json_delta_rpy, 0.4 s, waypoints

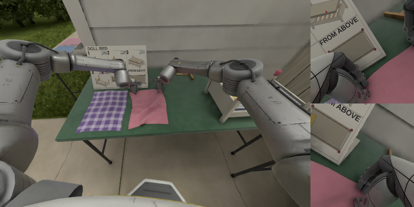R 766 51 16, -2 11 -99, 99 16 0, 16, tips 16 34 134, 25 67 135, 6 65 134, -11 67 131. L 721 220 16, 4 -8 -100, -99 -15 -3, 4, tips 17 -43 133, 24 -65 135, 6 -62 134, -11 -66 131. Base. Head 6 48. Camera 133 9 568, 66 7 -75, 11 -99 0

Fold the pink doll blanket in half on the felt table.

{"right": {"position": {"x": 6.1, "y": 0.6, "z": -2.9}, "rotation": {"roll": 0.1, "pitch": -0.1, "yaw": 0.0}, "grip": 0.19, "thumb": {"thumb_x": 0.4, "thumb_y": 2.0, "thumb_z": 0.0}, "index": {"index_x": 0.3, "index_y": 0.0, "index_z": 0.1}, "middle": {"middle_x": 0.8, "middle_y": 9.9, "middle_z": 3.7}, "ring": {"ring_x": 0.0, "ring_y": 0.1, "ring_z": 0.0}}, "left": {"position": {"x": 4.3, "y": 1.1, "z": -0.8}, "rotation": {"roll": 0.0, "pitch": -0.3, "yaw": 0.0}, "grip": 0.13, "thumb": {"thumb_x": -1.1, "thumb_y": 7.7, "thumb_z": 1.4}, "index": {"index_x": 0.9, "index_y": -0.5, "index_z": 0.8}, "middle": {"middle_x": 0.0, "middle_y": -4.6, "middle_z": 1.8}, "ring": {"ring_x": 0.0, "ring_y": -0.1, "ring_z": 0.0}}, "base": {"forward": 0.0, "left": 0.2, "turn_left": 0.0}}
